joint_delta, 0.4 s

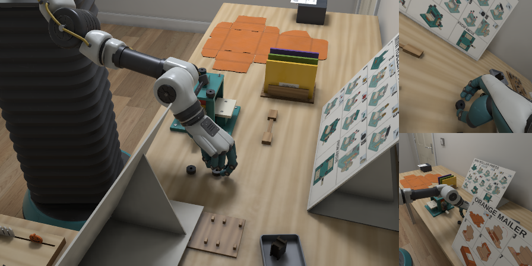R joints 35 31 43 18 -46 10, 546 -573 27, 0 0 -100, 87 -49 0, 25, tips 15 27 124, 23 67 126, 7 67 126, -10 40 66, -22 39 59. Torso joints 428. Base. Camera 522 -1340 720, -2 79 -61, 100 1 -1

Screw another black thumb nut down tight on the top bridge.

R511494463498526490478t500504500i500492500m500493500r500500500l500500500 B500500500
